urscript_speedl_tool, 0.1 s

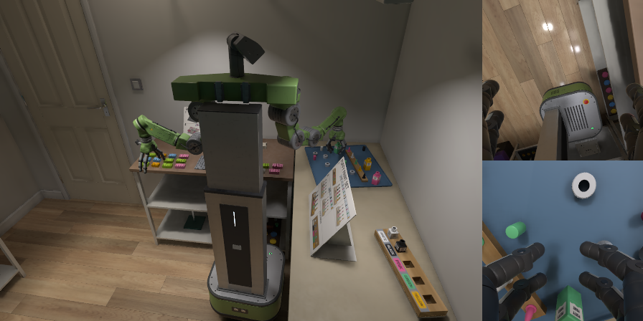R 549 985 1615, 5 100 -3, -88 5 47, 36, tips 18 -26 147, 18 26 147, -18 26 146, -18 -26 146. L -556 896 1417, 0 100 0, 51 0 86, 126, tips 18 74 147, 18 -74 147, -18 -74 147, -18 74 147. Base. Camera 1061, -3 54 84, 100 5 0

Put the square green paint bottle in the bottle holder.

speedl(in_tool([0.000, 0.000, 0.000, 0.00, 0.00, 0.00]), a=5) # right
rq_move(183) # right
set_thumb([0.000, 0.000, 0.000]) # right
set_index([0.000, 0.000, 0.000]) # right
set_middle([0.000, 0.000, 0.000]) # right
set_ring([0.000, 0.000, 0.000]) # right
speedl(in_tool([0.000, 0.000, 0.000, 0.00, 0.00, 0.00]), a=5) # left
rq_move(0) # left
set_thumb([0.000, 0.000, 0.000]) # left
set_index([0.000, 0.000, 0.000]) # left
set_middle([0.000, 0.000, 0.000]) # left
set_ring([0.000, 0.000, 0.000]) # left
set_base([0.029, -0.036, 0.21])
